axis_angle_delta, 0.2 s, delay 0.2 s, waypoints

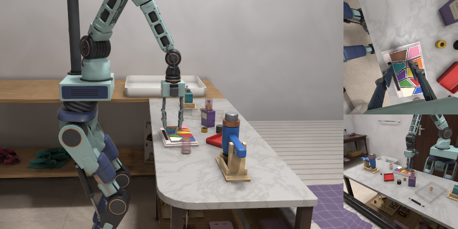R 366 -202 55, 0 0 -100, 100 6 0, 51. Base. Camera 229 -1731 537, 8 96 -28, 100 -8 2

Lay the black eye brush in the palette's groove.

position: 2.5 -0.2 1.4; rotation: 0.66 0.49 0.57 0.7
base: 0.0 0.1 0.0
